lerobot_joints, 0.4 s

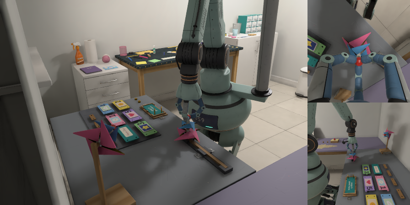R joints -12 2 135 -4 32 -64, 292 66 880, 1 1 -100, 20 98 1, 13, tips 0 -14 132, 13 7 132, -13 7 132. Torso joints 203. Base. Camera 959 472 1301, -69 -60 -41, -64 77 -4
{"j1.pos": -11.9, "j2.pos": 2.3, "j3.pos": 135.5, "j4.pos": -3.7, "j5.pos": 31.5, "j6.pos": -63.8, "grip.pos": 9, "thumb_x.pos": 0.0, "thumb_y.pos": -14.2, "thumb_z.pos": 131.5, "index_x.pos": 12.7, "index_y.pos": 6.8, "index_z.pos": 131.9, "middle_x.pos": -12.8, "middle_y.pos": 6.9, "middle_z.pos": 131.6, "t1.pos": 202.5, "forward.pos": 0.0, "left.pos": 0.0, "turn_left.pos": 0.0}

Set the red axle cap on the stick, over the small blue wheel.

{"j1.pos": -11.8, "j2.pos": 3.3, "j3.pos": 135.8, "j4.pos": -3.8, "j5.pos": 30.2, "j6.pos": -63.6, "grip.pos": 0, "thumb_x.pos": 0.0, "thumb_y.pos": -9.1, "thumb_z.pos": 128.2, "index_x.pos": 4.7, "index_y.pos": 2.8, "index_z.pos": 126.8, "middle_x.pos": -4.9, "middle_y.pos": 2.9, "middle_z.pos": 126.9, "t1.pos": 202.5, "forward.pos": -0.2, "left.pos": 0.0, "turn_left.pos": 0.0}
